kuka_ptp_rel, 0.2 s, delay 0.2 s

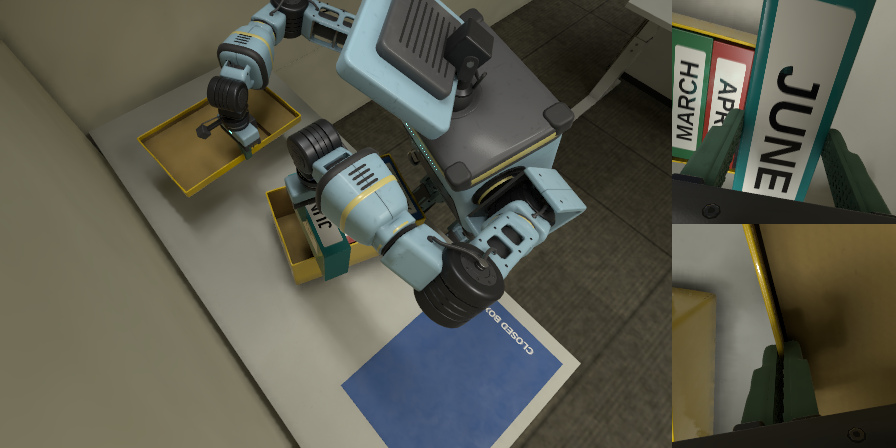R joints 133 43 -104 95 103 -87 29, 534 -241 203, 0 0 -100, 36 -93 0, 3. L joints 147 23 -96 99 -61 93 -15, 441 67 331, 0 0 -100, 100 0 0, 59. Torso joints 417. Base. Camera 566 439 1022, -19 -42 -89, -92 39 1

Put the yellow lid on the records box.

R: PTP_REL {A1 -0.12, A2 0.09, A3 -0.05, A4 0.00, A5 -0.04, A6 0.10, A7 -0.09}
R: GRIP(0.2)
L: PTP_REL {A1 0.10, A2 -0.33, A3 -0.16, A4 -0.07, A5 0.15, A6 -0.20, A7 0.14}
L: GRIP(45.1)
